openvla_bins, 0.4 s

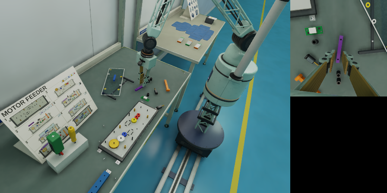R -19 -108 1367, -13 72 68, -72 -54 44, 26. Base. Camera 1705, 13 -72 -68

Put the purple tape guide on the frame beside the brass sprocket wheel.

125 136 135 128 128 128 37 128 128 128
